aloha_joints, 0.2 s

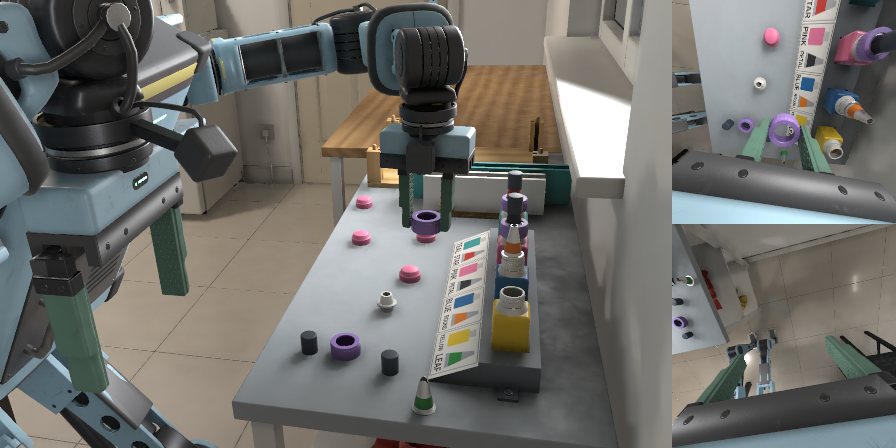R joints 134 72 -72 131 115 -110 65, 340 -314 271, 0 0 -100, 0 -100 0, 110. L joints 125 32 -88 102 96 -94 152, 500 125 164, -1 -1 -100, 99 -14 -1, 39. Torso joints 370. Base. Camera 581 -666 515, -23 88 -41, 97 23 -5
[2.180, 0.560, -1.535, 1.772, 1.673, -1.632, 2.651, 0.36, 2.335, 1.256, -1.254, 2.295, 2.013, -1.919, 1.132, 1.00, 0.370, 0.000, 0.000, 0.000]

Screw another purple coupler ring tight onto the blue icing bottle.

[2.227, 0.512, -1.535, 1.576, 1.702, -1.667, 2.625, 0.30, 2.337, 1.255, -1.253, 2.293, 2.015, -1.920, 1.132, 1.00, 0.370, 0.000, 0.000, 0.000]
